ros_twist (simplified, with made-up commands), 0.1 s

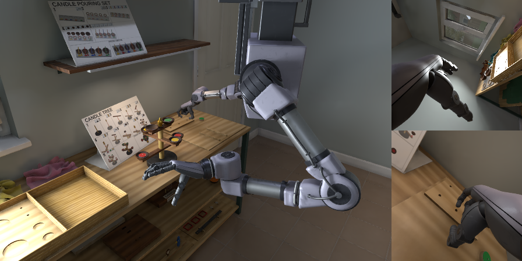R 437 -678 84, 2 0 -100, 94 -35 2, 29, tips 15 16 108, 24 76 110, 5 43 74, -11 40 66, -27 38 59. L 314 365 309, 59 53 -61, -77 13 -62, 96, tips 15 12 123, 26 -105 124, 5 -106 125, -16 -106 122, -40 -102 103. Base. Camera 106 1037 851, 14 -89 -44, -99 -16 1

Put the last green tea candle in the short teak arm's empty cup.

right_twist: {linear: {x: -0.005, y: -0.039, z: -0.022}, angular: {x: 0.00, y: 0.00, z: 0.00}}
right_gripper: {position: 0.029}
right_thumb: {thumb_x: 0.000, thumb_y: 0.000, thumb_z: 0.000}
right_index: {index_x: 0.000, index_y: 0.000, index_z: 0.000}
right_middle: {middle_x: 0.000, middle_y: 0.000, middle_z: 0.000}
right_ring: {ring_x: 0.000, ring_y: 0.000, ring_z: 0.000}
right_little: {little_x: 0.000, little_y: 0.000, little_z: 0.000}
left_twist: {linear: {x: 0.000, y: 0.000, z: 0.000}, angular: {x: 0.00, y: 0.00, z: 0.00}}
left_gripper: {position: 0.096}
left_thumb: {thumb_x: 0.000, thumb_y: 0.000, thumb_z: 0.000}
left_index: {index_x: 0.000, index_y: 0.000, index_z: 0.000}
left_middle: {middle_x: 0.000, middle_y: 0.000, middle_z: 0.000}
left_ring: {ring_x: 0.000, ring_y: 0.000, ring_z: 0.000}
left_little: {little_x: 0.000, little_y: 0.000, little_z: 0.000}
cmd_vel: {linear: {x: 0.000, y: 0.000}, angular: {z: 0.00}}
